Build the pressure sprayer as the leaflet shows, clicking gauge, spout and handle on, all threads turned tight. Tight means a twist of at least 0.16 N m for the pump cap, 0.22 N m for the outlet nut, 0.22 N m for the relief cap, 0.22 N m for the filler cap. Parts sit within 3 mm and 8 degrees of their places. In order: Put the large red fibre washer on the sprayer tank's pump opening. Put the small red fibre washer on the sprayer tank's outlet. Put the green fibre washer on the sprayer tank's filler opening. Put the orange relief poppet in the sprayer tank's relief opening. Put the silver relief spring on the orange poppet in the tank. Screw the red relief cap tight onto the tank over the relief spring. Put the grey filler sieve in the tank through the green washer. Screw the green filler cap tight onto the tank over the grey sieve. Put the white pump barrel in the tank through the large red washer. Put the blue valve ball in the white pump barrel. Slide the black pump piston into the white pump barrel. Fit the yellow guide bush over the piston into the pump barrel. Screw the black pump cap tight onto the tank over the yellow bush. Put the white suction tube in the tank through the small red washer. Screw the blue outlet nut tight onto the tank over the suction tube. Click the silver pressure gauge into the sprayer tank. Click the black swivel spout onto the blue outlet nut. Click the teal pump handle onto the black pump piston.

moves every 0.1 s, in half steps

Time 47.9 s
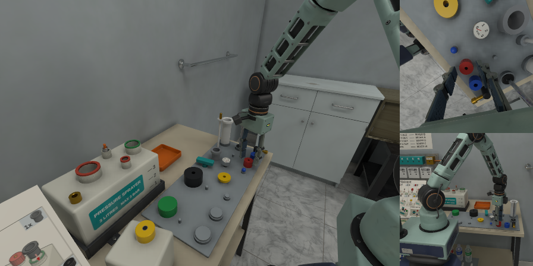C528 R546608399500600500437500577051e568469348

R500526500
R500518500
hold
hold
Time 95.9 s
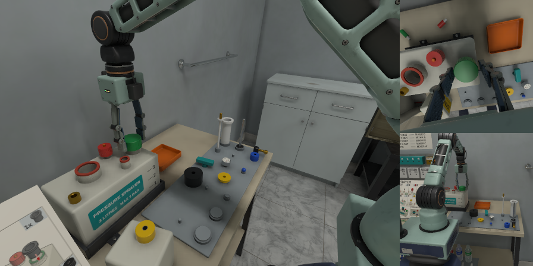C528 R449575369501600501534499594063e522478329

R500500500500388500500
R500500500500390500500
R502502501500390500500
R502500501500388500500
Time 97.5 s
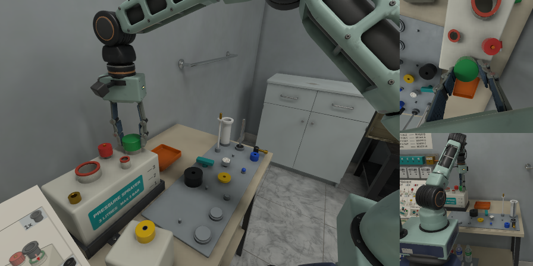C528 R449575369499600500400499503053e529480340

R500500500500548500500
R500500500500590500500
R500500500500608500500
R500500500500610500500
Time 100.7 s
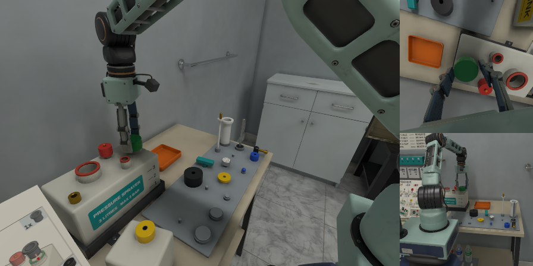C528 R449575369500600499505499400063e513480314

R500500500502410501500
R500498500500392500500
R502500501500388500500
R502502501500388500500
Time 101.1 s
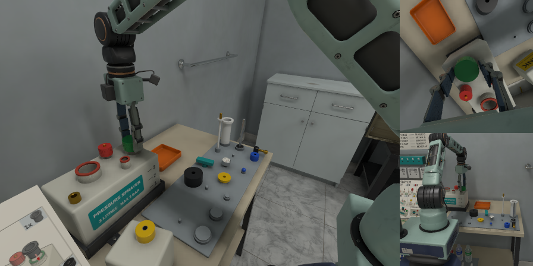C528 R449575369500600499576499435063e515479318

R500500500500390500500
R500500500500388500500
R500500500502388501500
R500498500502390501500e517496526
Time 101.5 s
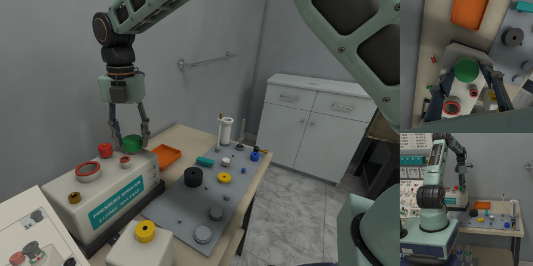C528 R449575369501600500599499515063e518478322

R500498500500388500500
R501500503500388500500
R500502500500388500500
R500500500500390500500
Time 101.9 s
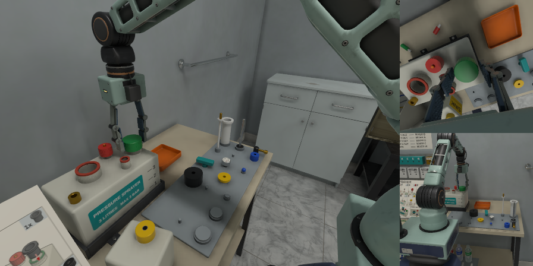C528 R449575369501600500553499584063e522478328

R500500500500388500500
R500500500500388500500
R500502500500390500500
R500502500500390500500
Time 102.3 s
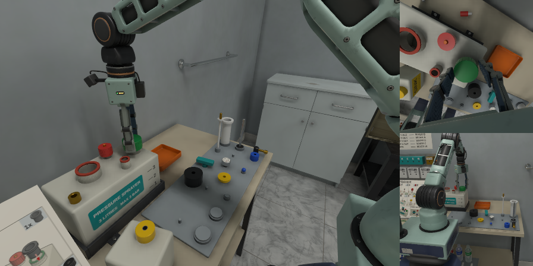C528 R449575369500600501482499598063e524478332

R502500501500388500500
R500500500500388500500
R500500500500390500500
R500500500500390500500
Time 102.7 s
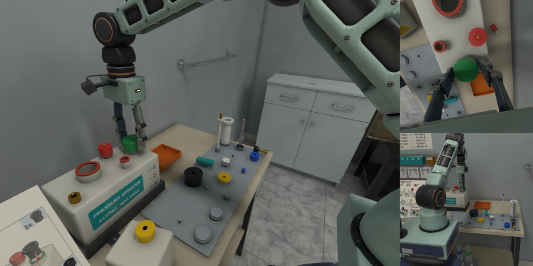C528 R449575369500600500409500541063e527479337

R502500501500396500500
R500500500500436500500
R500500500500478500479
hold
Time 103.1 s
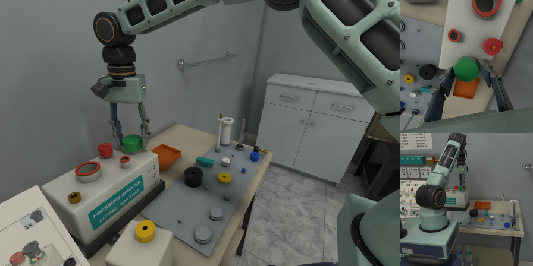C528 R449575369500600500400500502061e529480340

hold
hold
hold
hold
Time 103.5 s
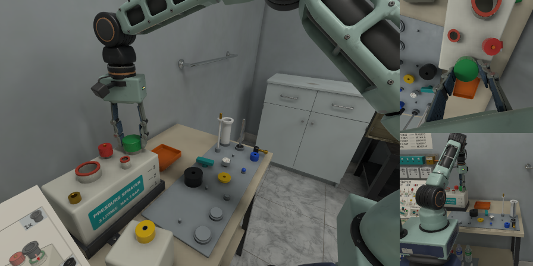C528 R449575369500600500400500502053e529480340

R500500500500508500500
R500500500500548500500
R500502500500590500500
R498502499500608500500
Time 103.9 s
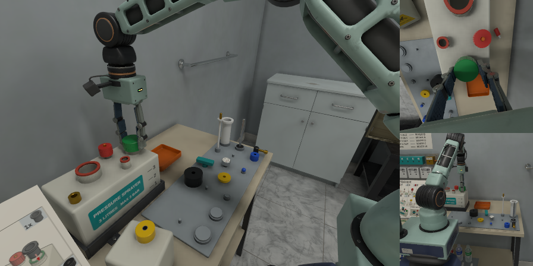C528 R449575369500600500412500547053e528479338

R498502499500610500500
R498500499500612500500
R498500499500610500500
R498500499500610500500
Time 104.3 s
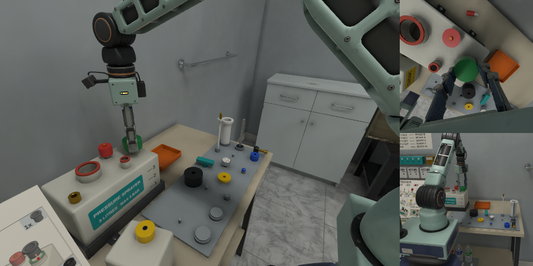C528 R449575369500600501477499597053e525478333

R498500499500612500500
R498500499500614500500
R498500499498612499500
R497500501500612500500
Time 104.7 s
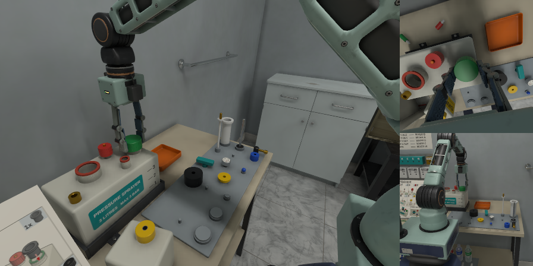C528 R449576369501600500559499581053e521478328

R500500500500610500500
R499500502499612502500
R499500502499612502500
R499500502500612500500
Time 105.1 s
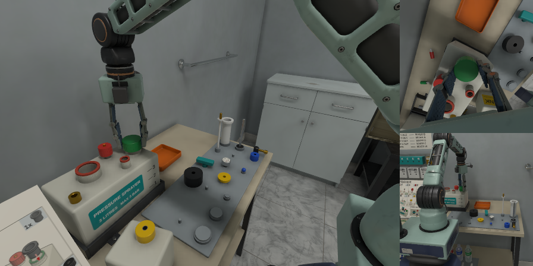C528 R449576369501600500600499508053e518478323

R500500500500610500500
R500500500500612500500
R500500500500612500500
R500500500500612500500
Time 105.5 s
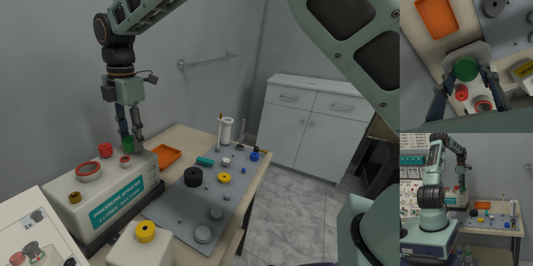C528 R449576369501600499571499430053e515479319

R500500500500612500500
R501500498500610500500
R501500498500604500500
R501500498500564500500
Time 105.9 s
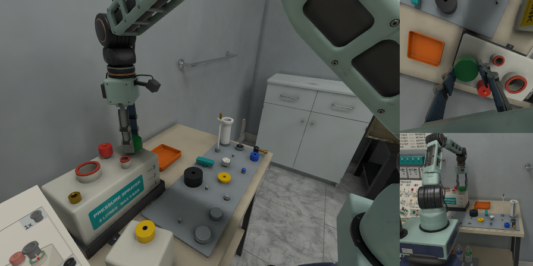C528 R449576369500600500501500400053e513480314

hold
hold
hold
R500500500500500500510
hold
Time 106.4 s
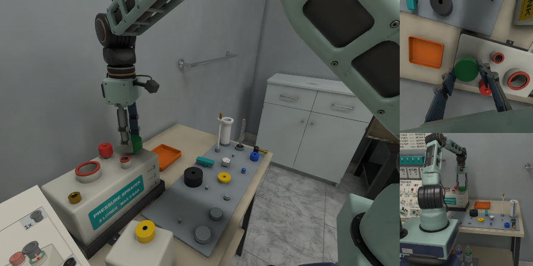C528 R449576369500600500497500400053e512480314

hold
hold
R500500500500474500500
R500500500500430500500
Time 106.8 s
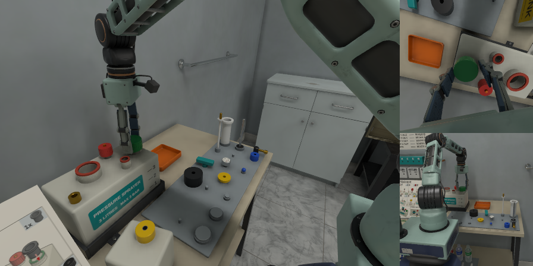C528 R449576369500600500505500400063e513480314

R502500501500398500500
R502500501500390500500
R500500500500388500500
R500500500500388500500
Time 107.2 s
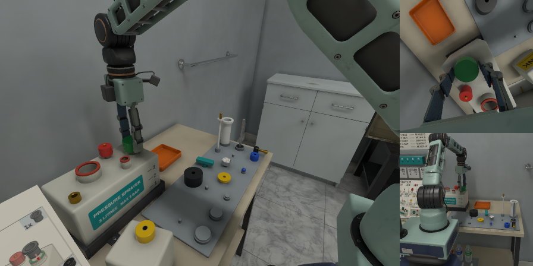C528 R449576369501600499576499435063e515479319

R500500500500388500500
R500500500500390500500
R500500500500388500500
R499500502499388502500
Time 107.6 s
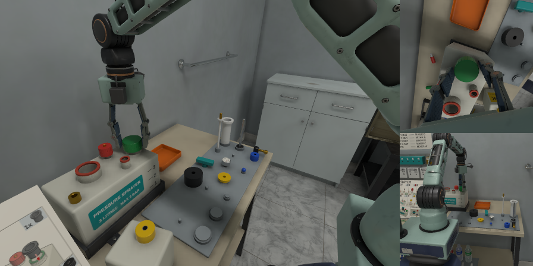C528 R449576369501600500599499515063e518478323

R499500502499390502500e519496527
R502500501502388501500
R502500501502390501500
R501500498500388500500
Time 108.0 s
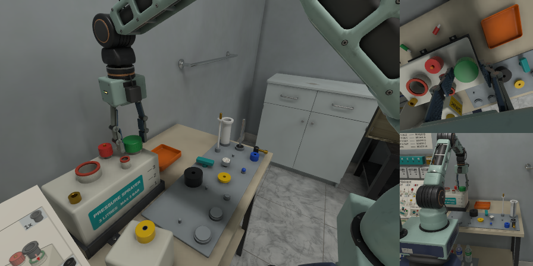C528 R449576369501600501554499584063e522477328

R500500500500388500500
R500500500500390500500
R500500500500388500500
R500500500501388498500
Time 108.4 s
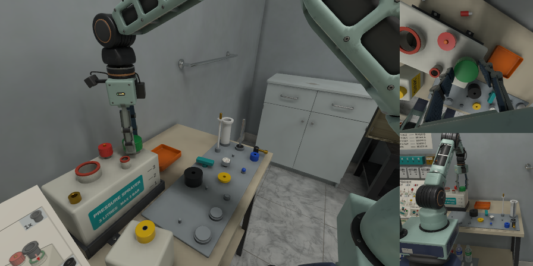C528 R449576369500600500471500596063e525478333

R500500500501390498500
R500500500500390500500
R502502501500388500500
R502502501500388500500
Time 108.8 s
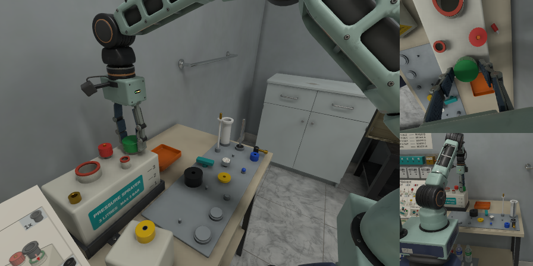C528 R449576369500600501408500540063e527479338

R500500500500416500500
R500500500500462500500
R500500500500490500479
hold
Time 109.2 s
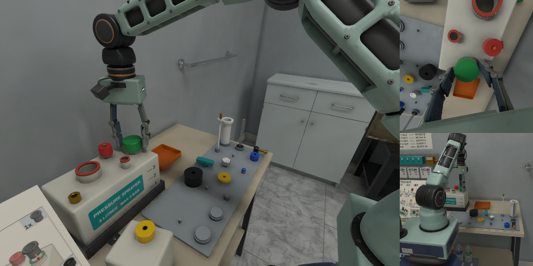C528 R449576369500600501400500502062e528480340

hold
R500500500
hold
hold
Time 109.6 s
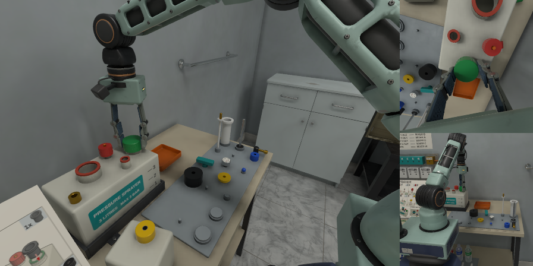C528 R449576369500600501400500502053e528480340

R500500500500526500500
R500500500500570500500
R500500500500600500500
R500500500500606500500
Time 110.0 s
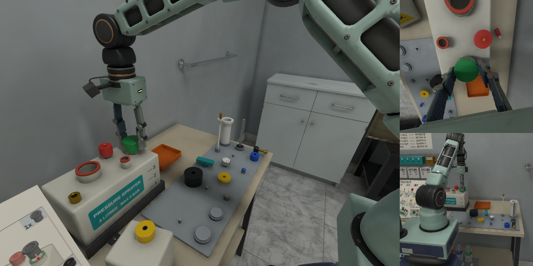C528 R449576369500600501411500546052e527479337

R498500499500608500500
R498500499500608500500
R498500499500610500500
R498500499500608500500
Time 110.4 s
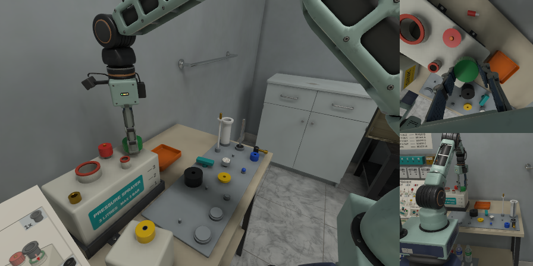C528 R449576369501600501475500597052e524478332

R498500499500610500500
R498500499500608500500
R498500499500608500500
R500500500500608500500
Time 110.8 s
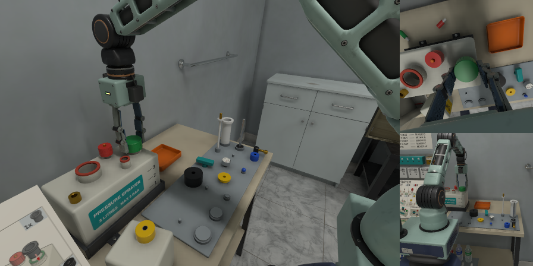C528 R449576369501600500555499584052e521478327

R500500500500608500500e492502487
R500500500500610500500
R500500500500610500500
R500500500499608502500
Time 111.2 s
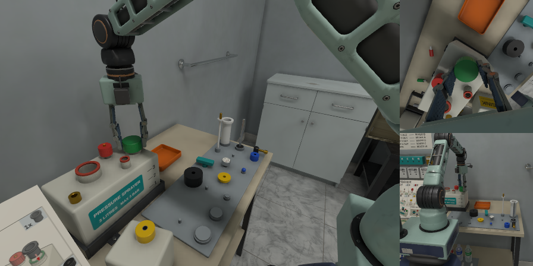C528 R449576369501600500599499515052e518478324

R500500500499610502500
R500500500500608500500
R500500500500608500500
R500500500500608500500
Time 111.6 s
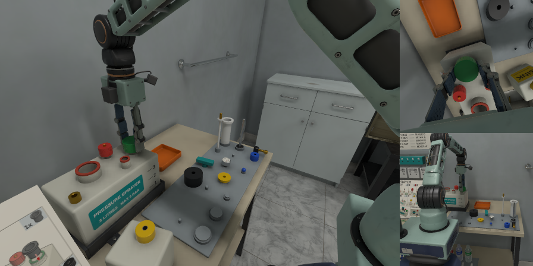C528 R449576369501600500584499445052e516479319

R500500500500608500500
R501500498500610500500
R501500498500584500500
R500500500500538500500
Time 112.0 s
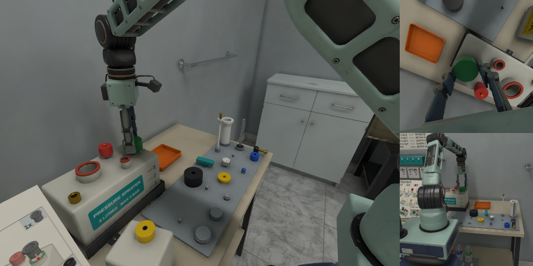C528 R449576369500600500514500401053e513479315

R500500500498514499500
hold
hold
R500500500500504500511
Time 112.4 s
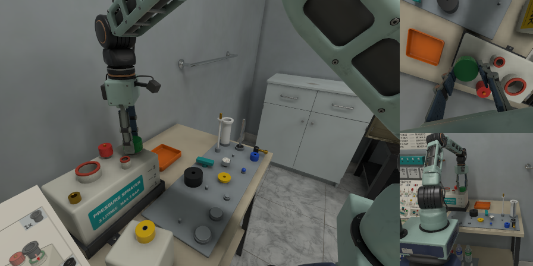C528 R449576369500600500510500401053e513480315

hold
hold
hold
hold
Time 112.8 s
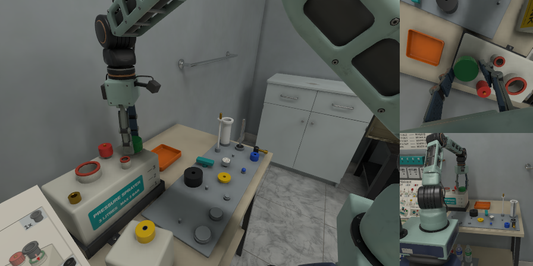C528 R449576369500600500509500400064e513480315

hold
R500484500
R504466501
R513454511500494500500
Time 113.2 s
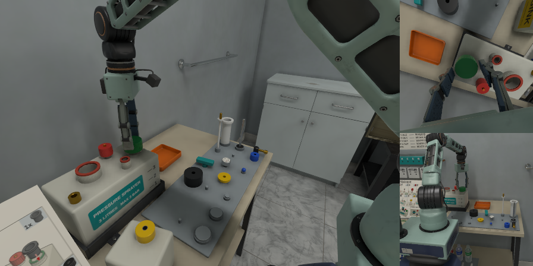C528 R449572369500600500509500400064e514479314

R528452524500486500500
R554460549500474500500
R579472567500462500506
R590480579500456500500
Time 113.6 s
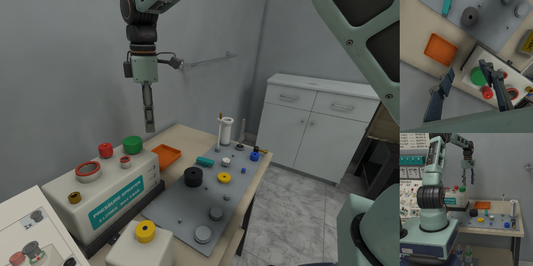C528 R463564381500600500532500405068e521473319

R590486579500454500500
R592490580501452498500
R590492579501454498500
R592494580501456498500
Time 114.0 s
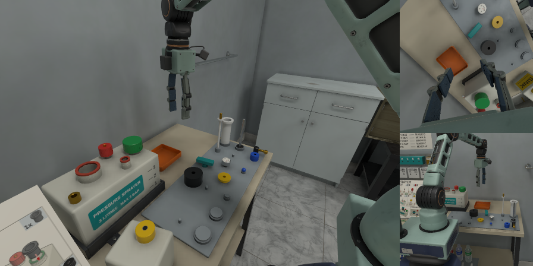C528 R483561399500600499563499422070e530470327

R592494580500454500500
R590494579500454500500
R592496580501454498500
R592500580501454498500
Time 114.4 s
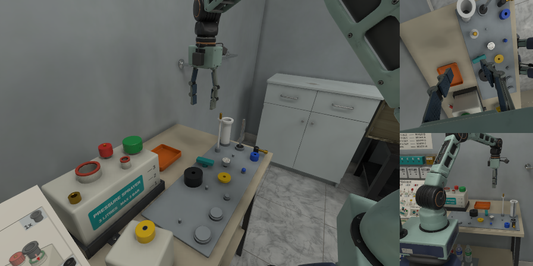C528 R503560417501600499586499449070e538472338

R592504580500454500500
R588516579502456501500
R583534575502458501500
R570556562501464498500
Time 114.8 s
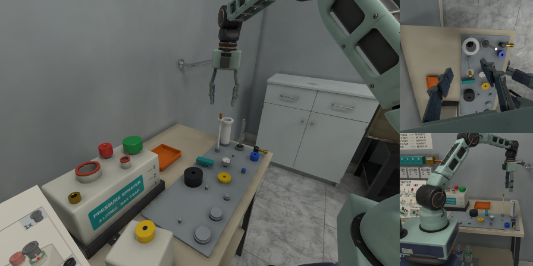C528 R523566434501600499598499480070e546477350

R554572547501474498500
R528566526502484501500
R510544509
R502520501
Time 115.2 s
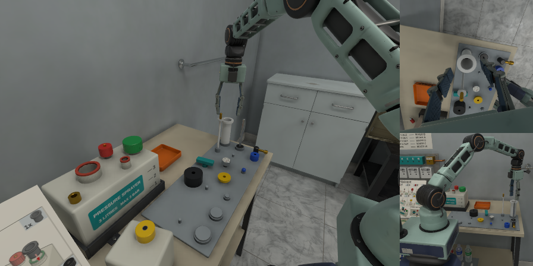C528 R528578439501600499599499490070e549484357

R500508500
hold
hold
R500506500
R502514501
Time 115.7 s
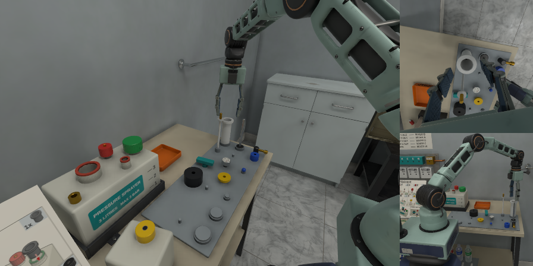C528 R528579439501600499599499490070e548484357

R502522501
R500526500
R500524500
R500518500
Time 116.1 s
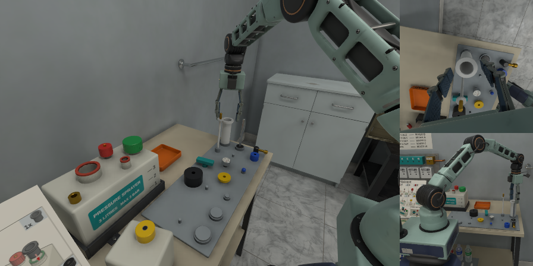C528 R528584439501600499599499490070e548485358

R500510500
hold
hold
R500500500500500500474
hold
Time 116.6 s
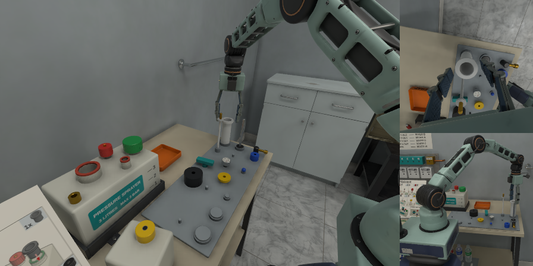C528 R528585439501600499599499490070e548486358

hold
hold
hold
hold
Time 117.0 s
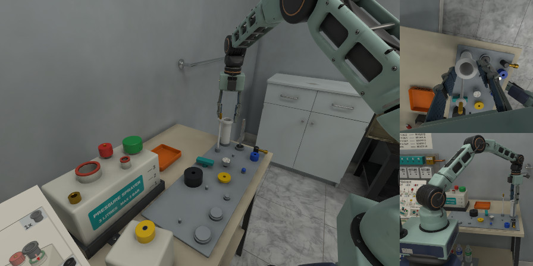C528 R528585439501600499599499490052e548486358

hold
hold
R500484500
R500466500
R500442500
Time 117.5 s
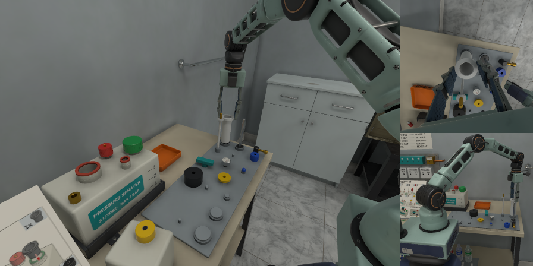C528 R528580439501600499599499490052e548484358

R500420500
R500400500
R501388498
R499382496
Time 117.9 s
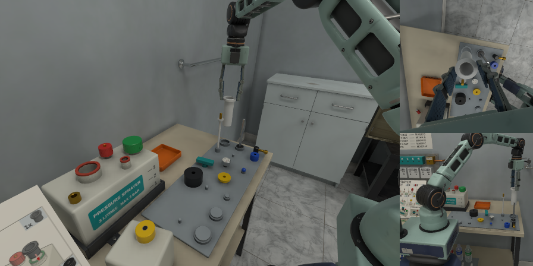C528 R528561439501600500599499490052e550480354

R494380492500498500500
R479390479498496499500
R462402463498494499500
R443424442500490500500
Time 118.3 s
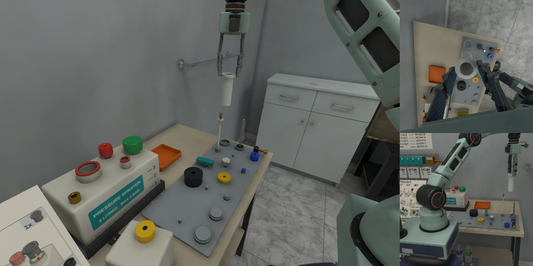C528 R522534433501600500600499493052e550477351

R429446427500488500500
R421470418498488499500
R415488416498488499500
R417500417500488500500
